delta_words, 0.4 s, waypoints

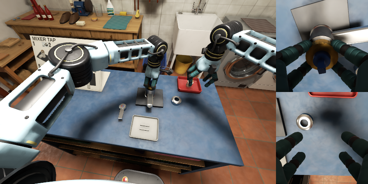R 285 391 380, 0 100 0, 99 0 -11, 57, tips 18 -37 131, 19 37 132, -19 37 131, -19 -36 131. L 71 459 422, 0 100 0, -35 0 -94, 27, tips 20 20 129, 19 -22 130, -19 -21 130, -19 21 130. Base. Head 9 51. Camera 1432, 0 78 63, 100 0 0

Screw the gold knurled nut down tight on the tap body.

R up 1 tipaway 0 open 1t500500500i500500500m500500500r500500500 L left 1 up 1 near 1 cw 14 open 11t500507500i500493500m500493500r500507500 B500500500 E499500
